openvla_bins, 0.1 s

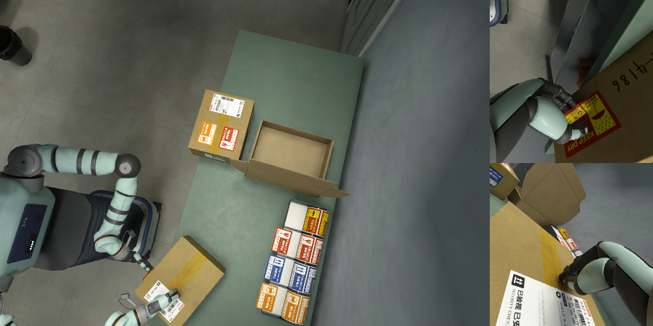R -249 464 1060, 42 0 91, 81 -45 -38, 0, tips 11 40 102, 19 40 105, 3 41 105. L -372 415 1151, 77 62 -14, 9 -33 -94, 30, tips 13 -20 104, 17 -64 105, 3 -61 106. Base. Camera 1270, -1 -20 -98

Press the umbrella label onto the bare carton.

128 127 127 128 128 128 0 128 128 128 128 128 128 128 128 128 124 124 129 127 131 129 105 128 128 128 128 129 129 128 128 128 128 128 128
